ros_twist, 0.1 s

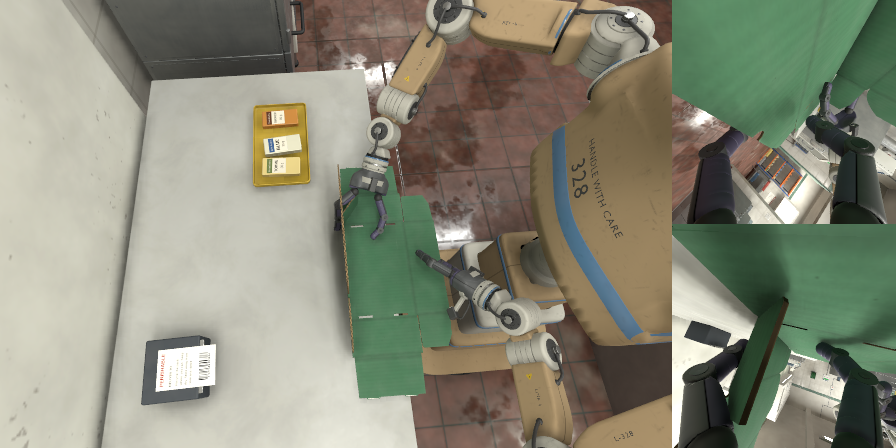R 473 -104 27, 32 78 -54, -94 21 -25, 76, tips 0 -47 146, 0 46 146. L 305 -25 11, 52 -70 -49, 67 -1 74, 51, tips 0 34 146, 0 -33 146. Base. Camera 554 218 867, -4 -38 -93, -100 8 1

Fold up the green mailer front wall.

right_twist: {linear: {x: 0.000, y: 0.000, z: 0.000}, angular: {x: 0.00, y: 0.00, z: 0.00}}
right_gripper: {position: 0.086}
right_thumb: {thumb_x: 0.000, thumb_y: 0.000, thumb_z: 0.000}
right_index: {index_x: 0.000, index_y: 0.000, index_z: 0.000}
left_twist: {linear: {x: 0.013, y: -0.020, z: 0.114}, angular: {x: 0.02, y: 0.26, z: -0.01}}
left_gripper: {position: 0.051}
left_thumb: {thumb_x: 0.000, thumb_y: 0.000, thumb_z: 0.000}
left_index: {index_x: 0.000, index_y: 0.000, index_z: 0.000}
cmd_vel: {linear: {x: 0.000, y: 0.000}, angular: {z: 0.00}}
